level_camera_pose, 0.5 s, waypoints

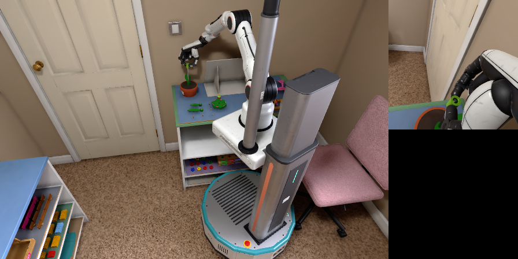R -76 785 1531, -18 95 -26, -91 -5 42, 5, tips 25 47 155, 26 83 156, 9 64 89, -15 61 80, -31 59 73. Base. Camera 1766, -2 67 74, 100 4 0
R481696633482595474409495542005t500500500i500500500m500500500r500500500l500500500 B500500500

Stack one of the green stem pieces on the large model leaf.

R481712633483595473409495541000t500504499i501496498l501500501
